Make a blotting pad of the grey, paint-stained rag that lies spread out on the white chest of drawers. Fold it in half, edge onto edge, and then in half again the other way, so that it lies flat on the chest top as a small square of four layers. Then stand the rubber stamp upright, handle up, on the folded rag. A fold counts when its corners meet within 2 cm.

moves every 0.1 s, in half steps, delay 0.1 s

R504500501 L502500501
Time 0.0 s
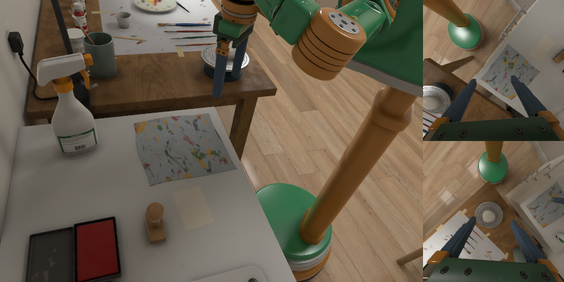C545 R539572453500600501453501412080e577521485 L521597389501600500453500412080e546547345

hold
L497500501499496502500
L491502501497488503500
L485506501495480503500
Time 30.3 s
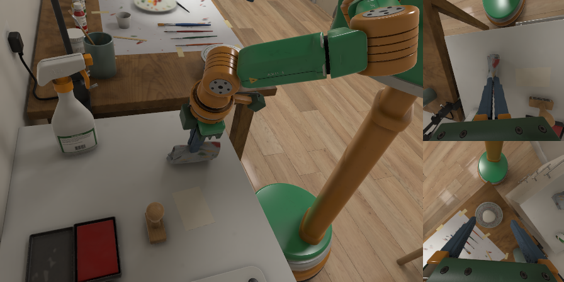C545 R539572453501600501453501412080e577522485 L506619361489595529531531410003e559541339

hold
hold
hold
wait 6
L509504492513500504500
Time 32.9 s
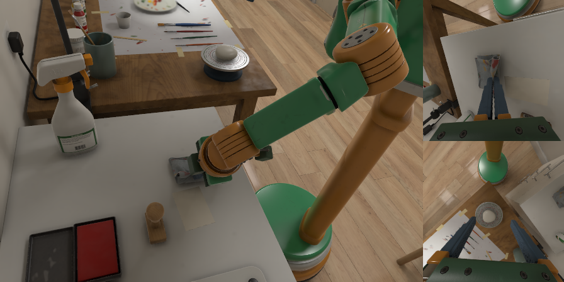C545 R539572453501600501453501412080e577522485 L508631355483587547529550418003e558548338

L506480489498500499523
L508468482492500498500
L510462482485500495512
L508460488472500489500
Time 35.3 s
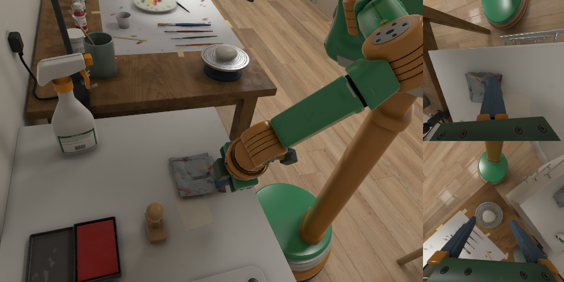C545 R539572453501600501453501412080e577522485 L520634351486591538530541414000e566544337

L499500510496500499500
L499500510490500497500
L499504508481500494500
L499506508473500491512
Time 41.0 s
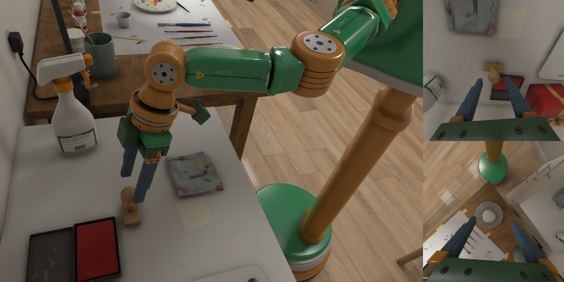C545 R539572453501600501453501412080e577522485 L479619333478597487550500413046e544556347

L494534498
L499518497
hold
L504498501500500500500
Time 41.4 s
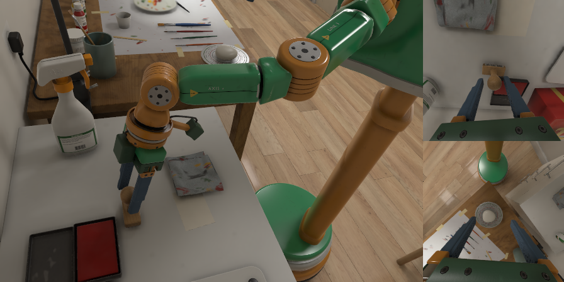C545 R539572453501600501453501412080e577522485 L477626333477596487550500413046e541560350

L506498502500500500473
hold
L504498501
hold
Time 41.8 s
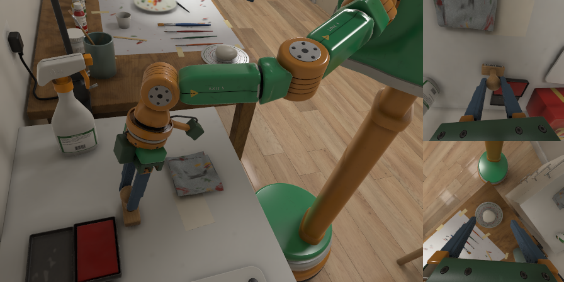C545 R539572453501600501453501412080e577522485 L477626333477596487550500413030e541560350

hold
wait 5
L506472502
L509446505
L527436519
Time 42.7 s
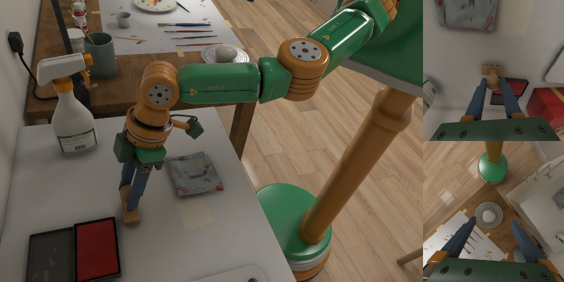C545 R539572453501600501453501412080e577522485 L477623333477596487550500413029e542559349

L550440540499500502500
L572464557e557420462
L588488567503502499500e552430475
L591500570e547442486
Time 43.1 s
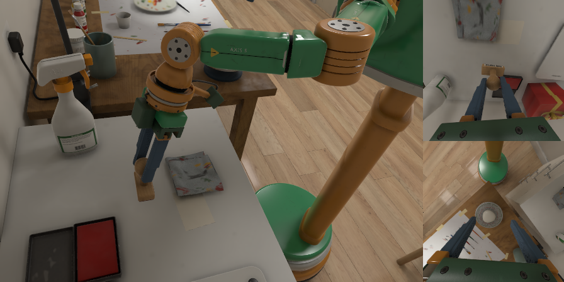C545 R539572453501600501453501412080e577522485 L486612340476596485550499413029e551546342

L589504569
L589508569
L582512565
L555526543
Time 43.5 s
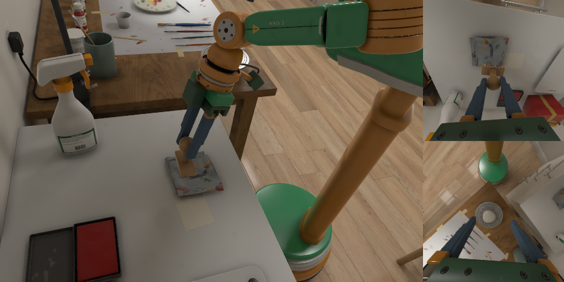C545 R539572453501600501453501412080e577522485 L504612355476596486549500413029e561534340

L529538522
L511528510
hold
hold
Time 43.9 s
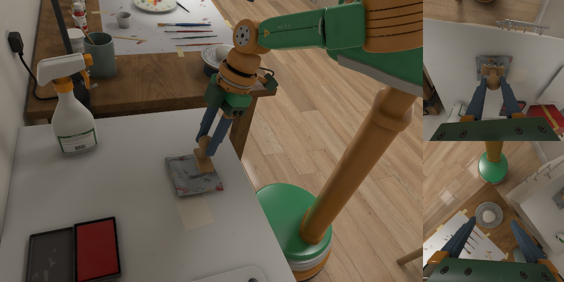C545 R539572453501600501453501412080e577522485 L512618361477596487549500413029e560535340

hold
L500510500
L498524499
L500524500
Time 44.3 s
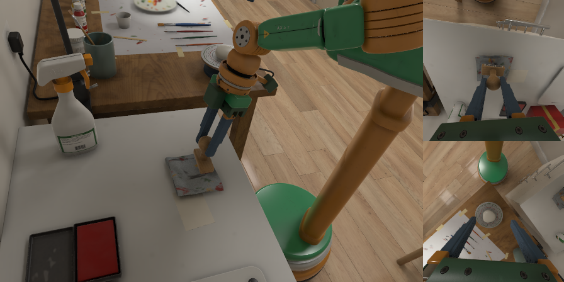C545 R539572453501600501453501412080e577522485 L512619361477596487549500413029e560535340

L502516501
L502514501
L502512501
hold
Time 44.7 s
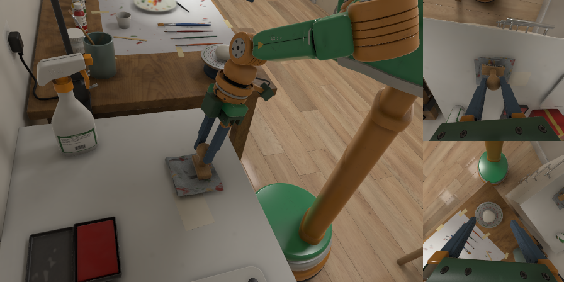C545 R539572453501600501453501412080e577522485 L511623361477596487549500413029e558537340

L504502501
hold
hold
L502500501
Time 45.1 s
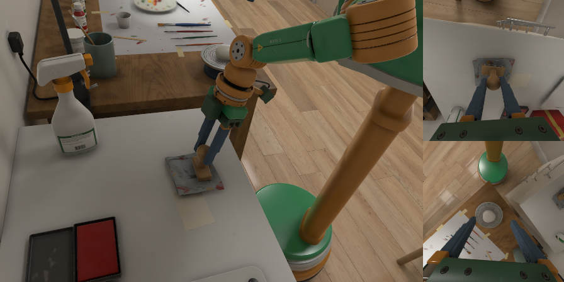C545 R539572453501600501453501412080e577522485 L511624361477596487549500413029e557538340

hold
hold
hold
L502500501500500500522
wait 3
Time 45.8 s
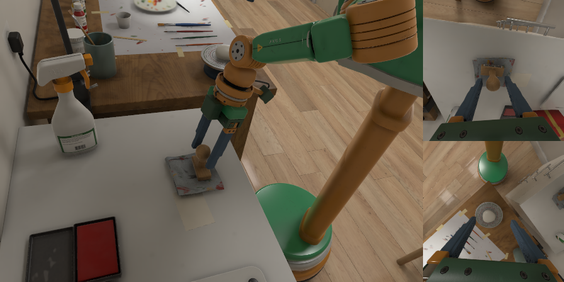C545 R539572453501600501453501412080e577522485 L511624361477596487549500413051e558538340

L504498501500500500504
L507484504
L510466508500500500506
L514444509
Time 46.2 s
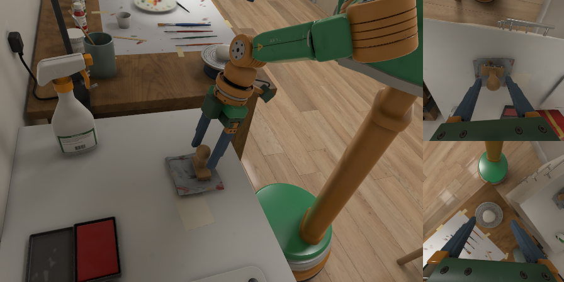C545 R539572453501600501453501412080e577522485 L512623361477597487549500413055e558537340

L518428508500500500506
L515420507
L511418504
L508432502
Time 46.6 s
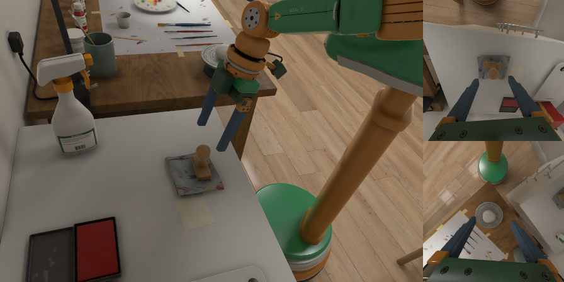C545 R539572453501600501453501412080e577522485 L514609363477596487549500413067e565530340

L504452501
L502474501
L502490501500498500503
hold
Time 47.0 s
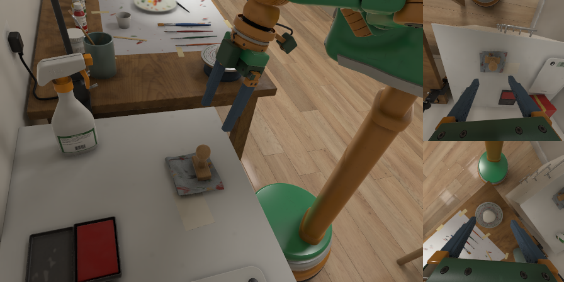C545 R539572453501600501453501412080e577522485 L515598363477596487549500413067e569527341

hold
hold
hold
hold
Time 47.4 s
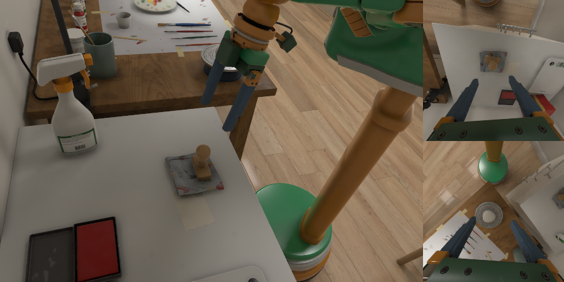C545 R539572453501600501453501412080e577522485 L515597363477596487550500413070e569527341

hold
L502500501
hold
hold
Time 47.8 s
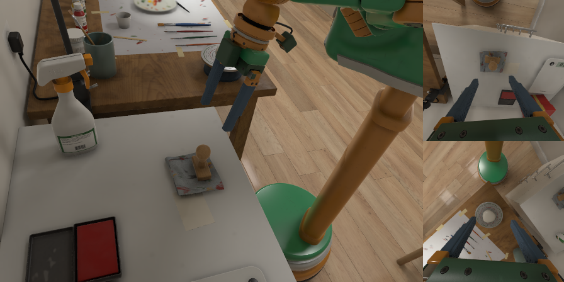C545 R539572453501600501453501412080e577522485 L515598363477596487550500413070e569527341

L502500501
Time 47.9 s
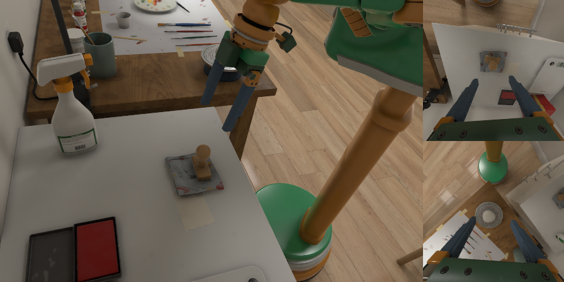C545 R539572453501600501453501412080e577522485 L515598363477596487550500413070e569527341

done
